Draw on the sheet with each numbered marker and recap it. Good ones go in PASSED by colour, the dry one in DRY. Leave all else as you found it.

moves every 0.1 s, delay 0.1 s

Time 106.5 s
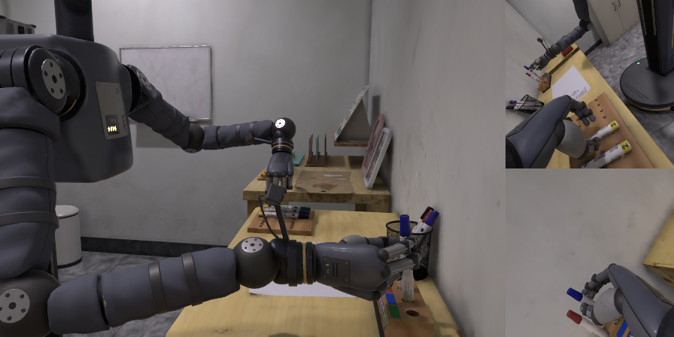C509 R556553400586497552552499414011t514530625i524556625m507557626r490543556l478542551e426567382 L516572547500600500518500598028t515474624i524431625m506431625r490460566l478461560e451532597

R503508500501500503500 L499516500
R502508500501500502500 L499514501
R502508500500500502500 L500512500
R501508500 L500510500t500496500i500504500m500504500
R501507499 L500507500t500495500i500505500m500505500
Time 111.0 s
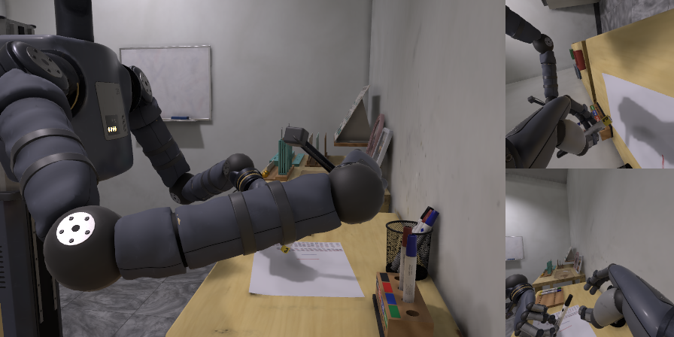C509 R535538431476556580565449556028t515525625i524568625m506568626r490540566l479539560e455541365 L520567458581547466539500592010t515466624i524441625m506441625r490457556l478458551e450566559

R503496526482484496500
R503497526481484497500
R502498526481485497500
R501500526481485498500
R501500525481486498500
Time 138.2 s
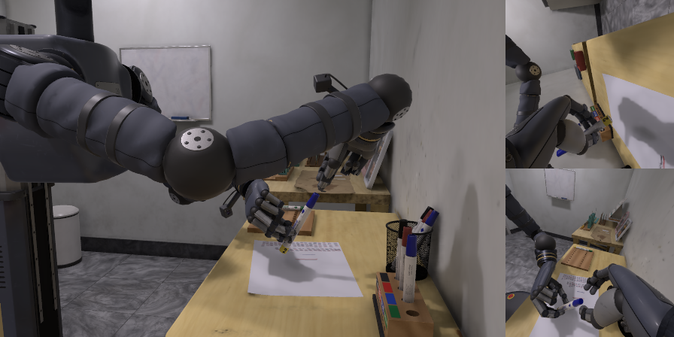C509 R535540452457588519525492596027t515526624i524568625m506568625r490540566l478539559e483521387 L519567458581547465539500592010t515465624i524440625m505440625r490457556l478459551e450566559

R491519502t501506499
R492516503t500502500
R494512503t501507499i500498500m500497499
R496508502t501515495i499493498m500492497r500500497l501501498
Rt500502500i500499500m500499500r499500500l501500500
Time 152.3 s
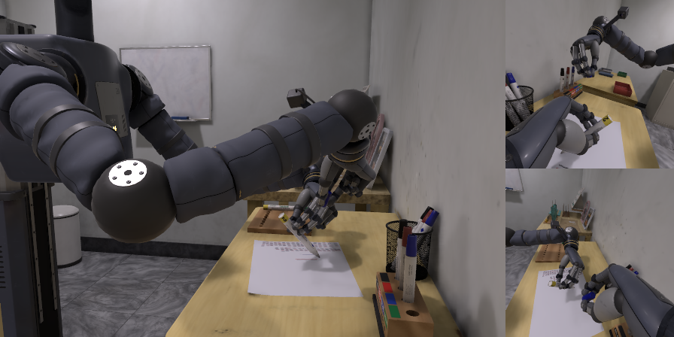C509 R533545439469588535563492577005t516536624i524556626m506557625r490543556l478542551e468528368 L523567468442564449451522584011t516466624i524440625m507441625r490457556l478459551e470559542

L490506501
L486503501
L483501501
L481500501
Ri498492497 L481500501
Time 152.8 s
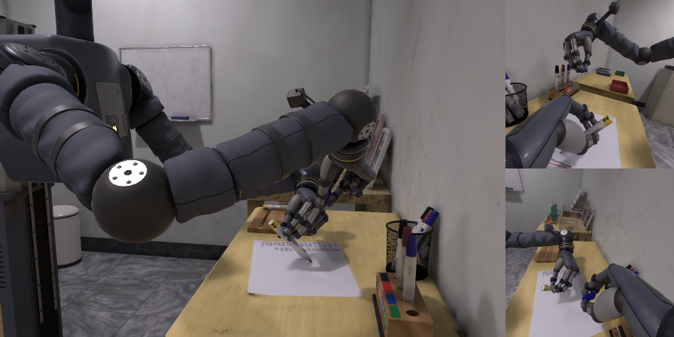C509 R533545439469588535563492577005t516536624i524556626m506557625r490543556l478542551e468528368 L517570468443565449452524584011t516466624i524440625m507440625r490457556l478459551e465562544

L482500501
L483497501
L486494501
L491489500500501497500
L496486499501502492500
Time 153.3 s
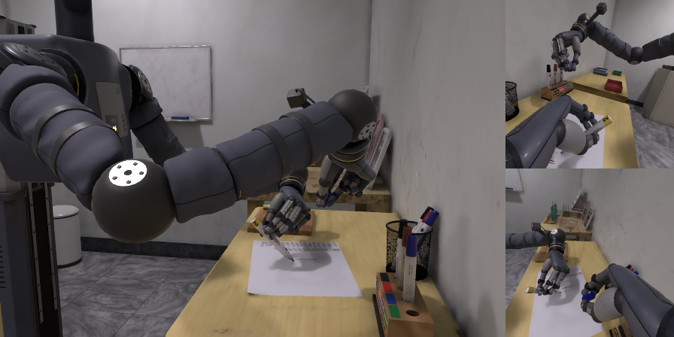C509 R533545439469588535563492577005t516536624i524556626m506557625r490543556l478542551e468528368 L508569468443565449452524584011t516466624i524440625m507440625r490457556l478459551e458566548

L500489497502503484500
L502493495503505477500
L503497494503506473500
L503499494504506471500
L503500494504506470500
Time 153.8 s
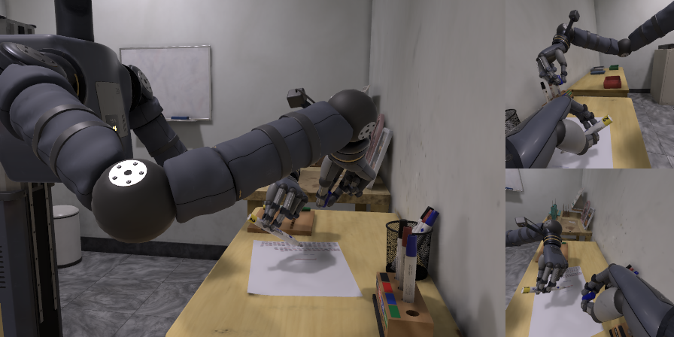C509 R533545439469588535563492577005t516536624i524556626m506557625r490543556l478542551e468528368 L509565467464582455467533588011t516466624i524440625m507440625r490457556l478459551e460564549

L502500494504506470500
L502501495504506471500e495502502
L502502495504506471500
R499501502501498499500 L502503494504506470500
R499502504503496498500 L502504494504506470500
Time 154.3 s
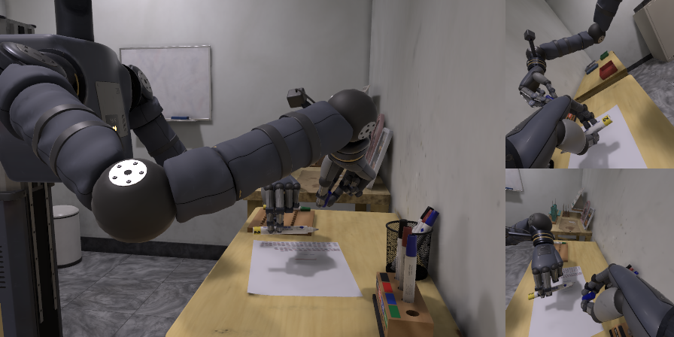C509 R533545439469588535563492577005t516536624i524556626m506557625r490543556l478542551e468528368 L512566464508593464497536593011t516466624i524440625m507440625r490457556l478459551e458564551

R499503507506494497500 L502506495504506470500
R500504510509492496500 L502509495504506470500
R499506512511490496500 L503510495504506470500
R499506513511489496500 L503510495504506471500
R499506513511489495500 L503510495504506471500
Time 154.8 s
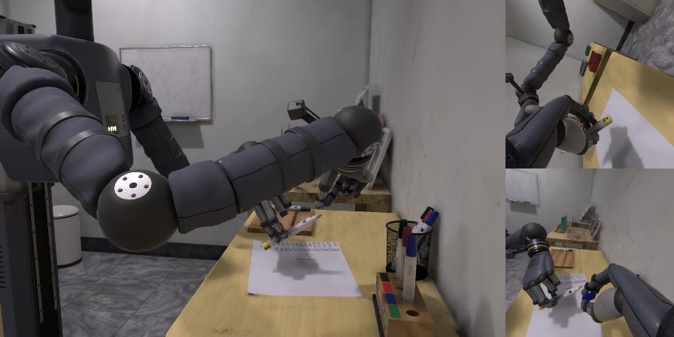C509 R533547444469585542553479582005t516536624i524556626m506557625r490543556l478542551e468533371 L515569461553578468524522594011t516466624i524440625m507440625r490457556l478459551e453566555

R499507512510490495500 L503511495503506471500e484504507
R498508510507493497500 L503512496503505475500
R497508509505495498500 L502513497503504481500
R497507506 L501511498501502488500
R498505504 L501509500
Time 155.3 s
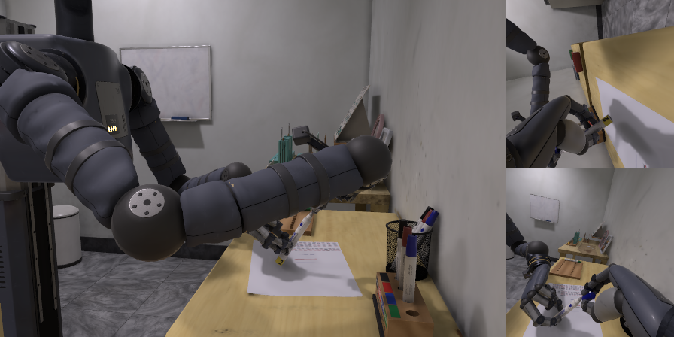C509 R532551450467580550537463585005t516536624i524556626m506557625r490543556l478542551e470538378 L518574459580548466539501592011t516466624i524440625m507440625r490457556l478459551e446567559

L500505501500500499500
R499501501
hold
hold
R498503501 L500501500
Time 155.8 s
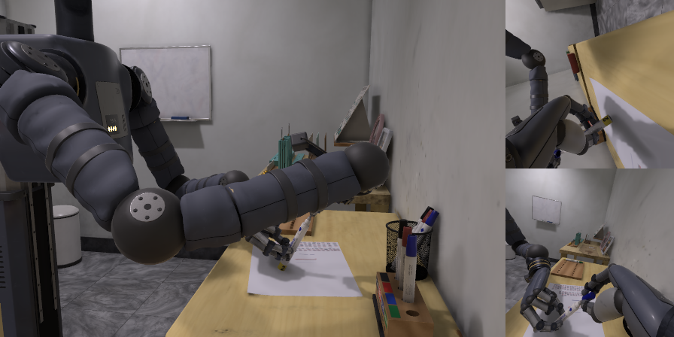C509 R531552451467580550537462585005t516536624i524556626m506557625r490543556l478542551e469539379 L518576459582545465539499592011t516466624i524440625m507440625r490457556l478459551e445567560

R496507503501500499500
R496508503 L500501500
R497506501
R496506500
R496506499
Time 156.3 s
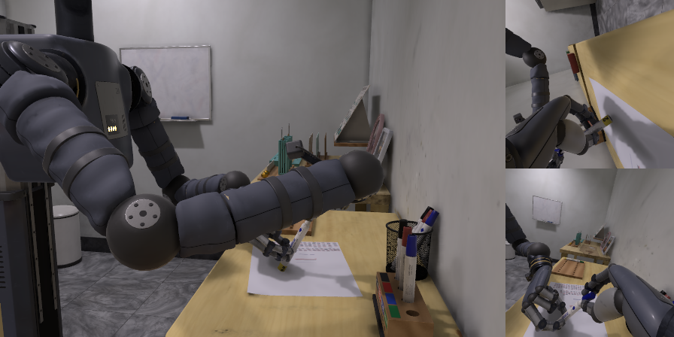C509 R530555452468580551536461584005t516536624i524556626m506557625r490543556l478542551e468541379 L518577459582545465539499592011t516466624i524440625m507440625r490457556l478459551e445567560

R497504499
R498503500
R499503502499499500500
R500503503498499501500
R501502504495497502500
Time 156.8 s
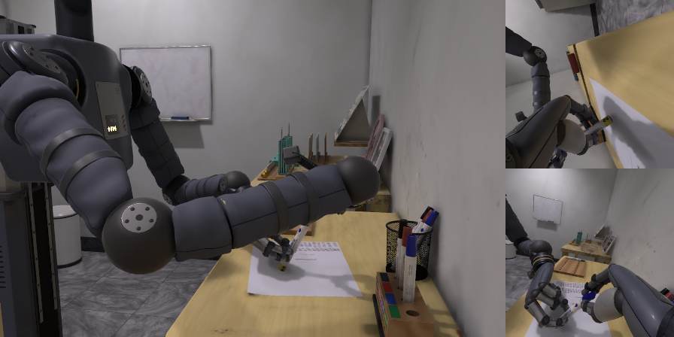C509 R529557452468580550536461585005t516536624i524556626m506557625r490543556l478542551e466542378 L518577459582545465539499592011t515466624i524441625m507440625r490457556l478459551e445567560

R501501505492495503500
R501501506489494505500
R501502505487493506500
R501501504488493505500
R500501503490495504500t501512496
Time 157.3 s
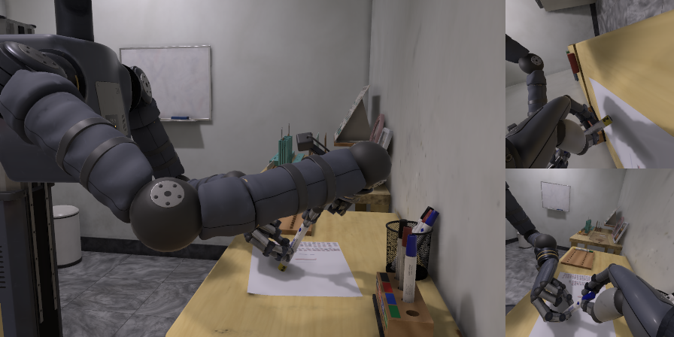C509 R529559454457584532529480594005t516536624i524556626m506557625r490543556l478542551e474536383 L518577459582545465539499592011t516466624i524440625m507440625r490457556l478459551e445567560

R500500501494497502500
R500500500
hold
hold
R499503501t501514496i498491497m500493497
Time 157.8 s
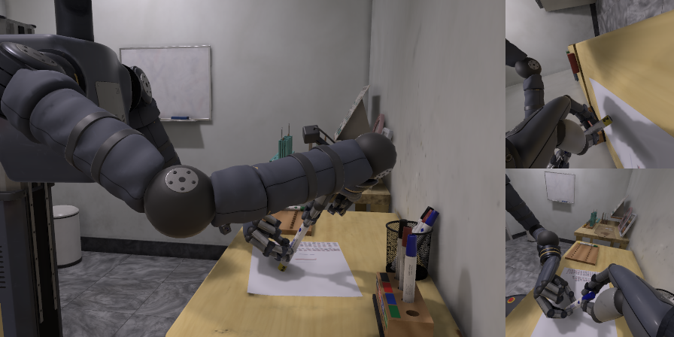C509 R529559454453585524526488596005t516536624i524556626m506557625r490543556l478542551e477533386 L518577459582545465539499592011t516466624i524440625m507440625r490457556l478459551e445567560

R498505501t501515495i498491496m500492496
R497506501t501516494i497490496
R496508501t502519493i497490496m499491496
R496508501t502521492i497489496m499490496
R497508501t502522491i497488495m499490495
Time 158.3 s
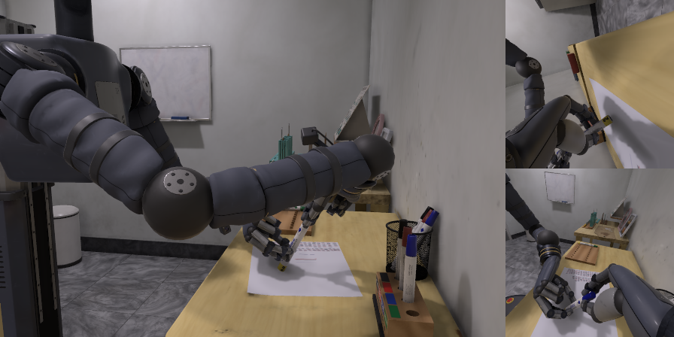C509 R528559454454585524526487596005t516536624i524555625m506556625r490543556l478542551e477534386 L518577459582545465539499592011t516466624i524441625m507440624r490457556l478459551e445567560

R497509501t502522492
R496510501t502521492
R495510501
R495511502t502522491i498489495m500490496
hold
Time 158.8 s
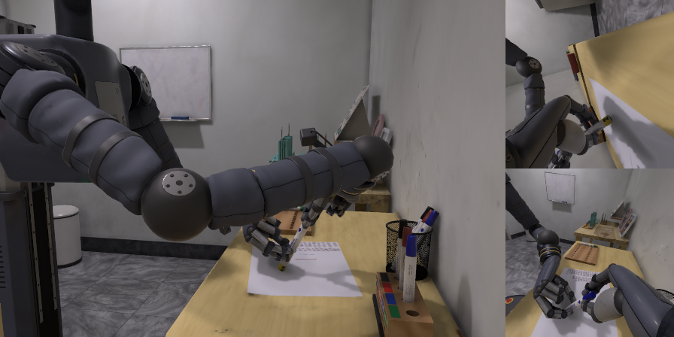C509 R528559455454585525526486596005t516536624i523555625m506556624r490543556l478542551e477534386 L518577459582545465539499592011t516466625i524441625m507441624r490457556l478459551e445567560

R496510501 Lm499506498
R497507500
R499504500
R501500499
R502496499
